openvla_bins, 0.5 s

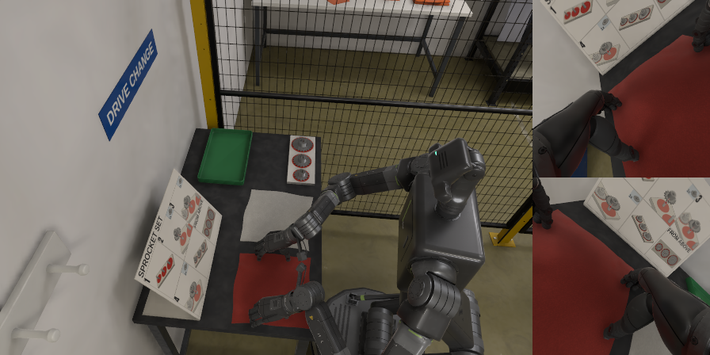R 26 292 1360, -3 67 74, -100 -6 2, 91, tips 15 -6 124, 21 99 125, 4 100 125, -12 100 122, -28 100 105. L 13 448 1220, -3 67 74, 100 6 -1, 90, tips 15 6 124, 21 -99 125, 4 -99 126, -12 -100 122, -28 -99 104. Base. Camera 2073, 1 -67 -75

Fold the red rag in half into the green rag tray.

128 129 130 128 128 128 219 128 133 128 128 123 128 128 123 128 128 124 128 128 124 130 128 129 129 128 128 128 219 128 123 128 128 133 128 128 132 128 128 132 128 129 143 132 128 128 128
